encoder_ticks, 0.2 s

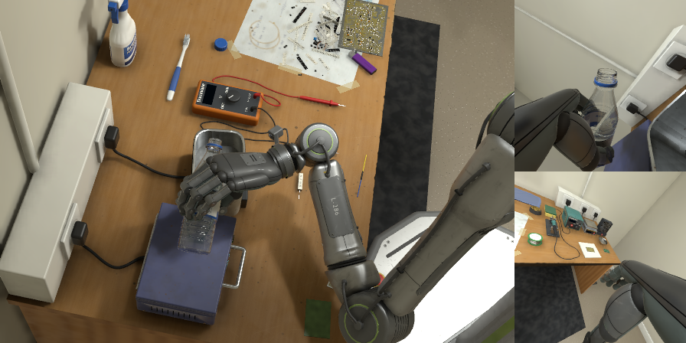R joints 27 46 95 42 -83 11, 688 -495 183, 0 0 -100, 100 0 0, 114, tips 18 -13 147, 25 124 148, 5 125 149, -15 125 145, -33 123 122. L joints -12 33 127 -49 -102 50, 360 654 156, -12 73 -67, -40 -66 -64, 47, tips 19 -23 148, 24 -85 149, 5 -90 149, -14 -87 145, -33 -87 130. Torso joints 736. Camera -138 1027 1391, 35 -36 -86, -57 -82 11
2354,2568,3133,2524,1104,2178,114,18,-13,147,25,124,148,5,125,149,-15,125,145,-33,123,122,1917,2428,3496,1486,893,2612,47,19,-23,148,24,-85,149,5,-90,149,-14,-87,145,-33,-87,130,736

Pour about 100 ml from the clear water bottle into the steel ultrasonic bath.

2354,2568,3132,2524,1105,2178,114,18,-13,147,25,124,148,5,125,149,-15,125,145,-33,123,122,1906,2425,3495,1484,895,2609,32,17,-42,144,24,-77,147,6,-84,147,-14,-84,144,-33,-87,130,736
